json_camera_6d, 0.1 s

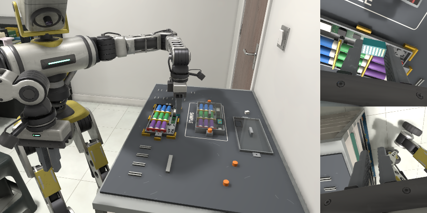R -267 146 579, -1 89 46, -100 -5 7, 15. L 72 8 937, -1 89 45, -2 45 -89, 35. Base. Camera 516, 1 -89 -45
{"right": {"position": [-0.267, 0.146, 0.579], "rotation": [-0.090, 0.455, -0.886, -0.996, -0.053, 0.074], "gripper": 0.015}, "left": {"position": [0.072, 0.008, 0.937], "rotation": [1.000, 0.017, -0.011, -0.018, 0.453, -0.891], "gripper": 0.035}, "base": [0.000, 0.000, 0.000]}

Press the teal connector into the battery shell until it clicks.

{"right": {"position": [-0.267, 0.146, 0.579], "rotation": [-0.090, 0.455, -0.886, -0.996, -0.052, 0.075], "gripper": 0.015}, "left": {"position": [0.050, 0.027, 0.918], "rotation": [0.988, 0.088, -0.130, -0.155, 0.446, -0.881], "gripper": 0.000}, "base": [0.000, 0.000, 0.000]}
